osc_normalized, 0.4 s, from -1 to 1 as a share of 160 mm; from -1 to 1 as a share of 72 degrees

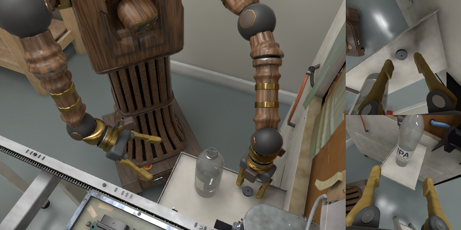R 483 -84 153, 43 70 -57, 85 -52 0, 100. L 627 166 43, 14 -9 -99, 88 46 8, 50. Camera 850 -134 839, -57 19 -80, 36 93 -4

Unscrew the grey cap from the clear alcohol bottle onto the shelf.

[0.000, 0.000, 0.000, 0.000, 0.000, 0.000, -0.99, -0.121, 0.012, 0.349, 0.000, 0.000, 0.000, -0.01]
